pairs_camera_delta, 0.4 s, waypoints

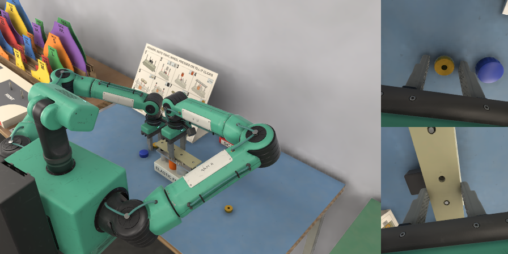R -49 88 1458, 0 81 59, -69 43 -59, 49. L -150 76 1683, -1 81 59, -69 42 -59, 46. Base. Camera 1924, 0 -81 -59

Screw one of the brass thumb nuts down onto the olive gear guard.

R: position x=+0 y=+6 z=+5 grip=-6 | L: position x=+0 y=-1 z=+0 rotation rx=+0.3 ry=+0.0 rz=+0.0 grip=-36 | base forward=+0 left=+0 turn_left=+0.0
